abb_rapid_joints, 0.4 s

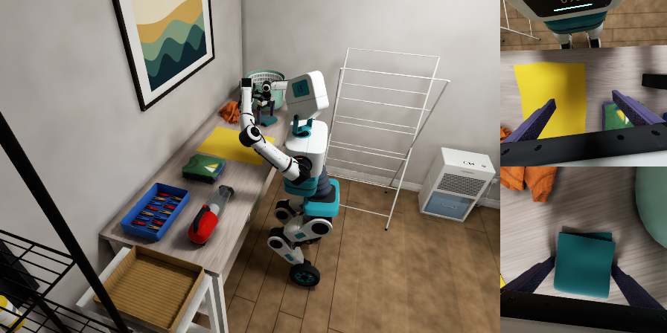R joints 4 114 -5 100 113 -85 38, 360 -509 19, 0 0 -100, -51 -86 0, 128. L joints 128 5 -77 70 -57 115 -104, 373 -5 241, 0 0 -100, 0 100 0, 128. Torso joints 205. Base. Camera 19 1384 1111, 18 -76 -62, -97 -23 0
T_ROB_R: MoveAbsJ [4.1,113.9,-5.4,99.8,113.2,-85.3,37.8], vmax, fine, tool0;
T_ROB_R: g_MoveTo 128.0;
T_ROB_L: MoveAbsJ [127.6,5.4,-77.3,69.8,-57.2,115.2,-103.6], vmax, fine, tool0;
T_ROB_L: g_MoveTo 128.0;
Set_torso [205.0];
Set_base [0.0,0.0,0.0];

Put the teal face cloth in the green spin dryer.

T_ROB_R: MoveAbsJ [4.2,113.4,-6.1,100.3,112.5,-84.6,38.0], vmax, fine, tool0;
